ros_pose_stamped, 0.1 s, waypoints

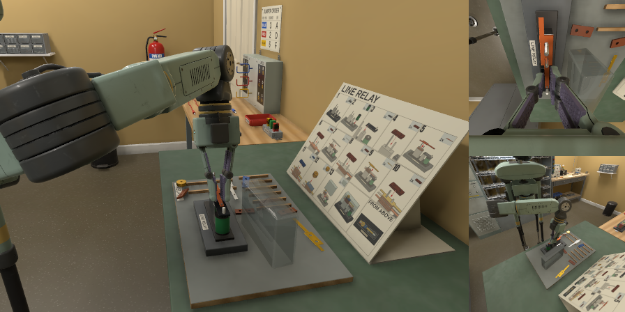R 636 89 953, 7 -25 -97, 96 27 0, 11. Base. Camera 696 -510 1266, -5 93 -37, 100 5 1
pose: {position: {x: 0.6364, y: 0.0894, z: 0.9533}, orientation: {x: 0.597, y: 0.792, z: -0.078, w: 0.102}}
gripper: {position: 0.0108}
base: {forward: 0.0000, left: 0.0000, turn_left: 0.000}

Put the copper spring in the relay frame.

pose: {position: {x: 0.6365, y: 0.0893, z: 0.9536}, orientation: {x: 0.594, y: 0.793, z: -0.080, w: 0.106}}
gripper: {position: 0.0139}
base: {forward: 0.0002, left: 0.0003, turn_left: 0.000}
